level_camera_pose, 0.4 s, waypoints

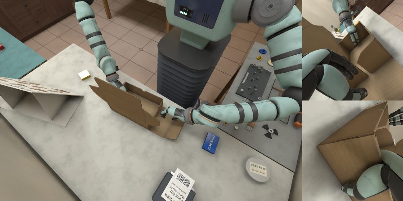R -185 667 391, -26 91 -33, 83 3 -56, 6, tips 13 29 104, 17 47 104, 3 49 104. L 72 603 255, -22 97 8, 91 24 -35, 28, tips 13 -19 104, 18 -60 105, 3 -60 105. Base. Camera 684, -2 87 49, 100 2 0
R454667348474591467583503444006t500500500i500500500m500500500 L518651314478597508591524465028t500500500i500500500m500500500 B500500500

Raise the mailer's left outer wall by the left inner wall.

R454669348474590465583503445000t501510497i500497499m500499500 L531643305458589519581546464029m500499500
